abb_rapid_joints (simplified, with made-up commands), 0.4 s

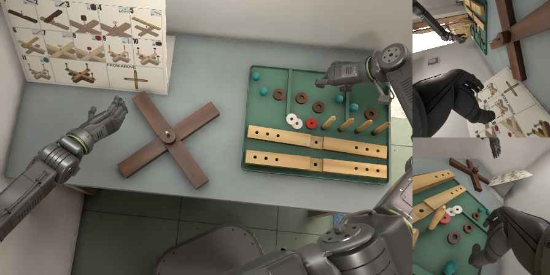R joints 16 64 -32 56 119 -64 -99, 417 -504 97, 3 3 -100, 52 85 4, 25, tips 13 13 91, 13 65 91, 5 37 62, -9 33 55, -18 33 50. L joints 63 41 -100 89 63 2 -67, 578 63 175, 83 -21 -51, 26 97 2, 49, tips 13 -8 104, 18 -70 106, 3 -70 105, -10 -71 102, -23 -73 91. Torso joints 855. Base. Camera 186 -37 1130, 23 -10 -97, -40 -92 0
T_ROB_R: MoveAbsJ [15.9,64.2,-31.8,56.0,119.5,-63.6,-98.9], v10, fine, tool0;
T_ROB_R: g_MoveTo 25.2;
T_ROB_R: Set_thumb [13.5,13.3,90.6];
T_ROB_R: Set_index [13.2,65.5,91.2];
T_ROB_R: Set_middle [5.3,36.7,62.1];
T_ROB_R: Set_ring [-8.7,33.5,55.2];
T_ROB_R: Set_little [-18.3,32.8,49.6];
T_ROB_L: MoveAbsJ [63.2,40.7,-99.7,89.2,63.1,1.8,-66.6], v10, fine, tool0;
T_ROB_L: g_MoveTo 49.4;
T_ROB_L: Set_thumb [12.9,-8.3,104.4];
T_ROB_L: Set_index [17.6,-70.3,105.6];
T_ROB_L: Set_middle [3.4,-70.3,105.1];
T_ROB_L: Set_ring [-10.4,-71.1,102.2];
T_ROB_L: Set_little [-23.4,-73.1,91.4];
Set_torso [855.3];
Set_base [0.0,0.0,0.0];

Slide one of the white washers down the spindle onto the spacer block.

T_ROB_R: MoveAbsJ [17.3,60.6,-33.9,59.1,114.9,-69.7,-111.1], v150, fine, tool0;
T_ROB_R: g_MoveTo 25.6;
T_ROB_R: Set_thumb [13.4,13.2,91.1];
T_ROB_R: Set_index [13.6,66.0,90.9];
T_ROB_R: Set_middle [5.3,36.7,62.2];
T_ROB_R: Set_ring [-8.7,33.4,55.3];
T_ROB_R: Set_little [-18.1,32.8,49.7];
T_ROB_L: MoveAbsJ [63.3,40.7,-99.8,89.2,63.1,1.8,-66.5], v10, fine, tool0;
T_ROB_L: Set_thumb [13.0,-8.0,104.4];
T_ROB_L: Set_index [17.6,-70.5,105.6];
T_ROB_L: Set_middle [3.4,-70.2,105.0];
T_ROB_L: Set_ring [-10.4,-70.9,102.2];
Set_base [0.0,-0.1,0.0];
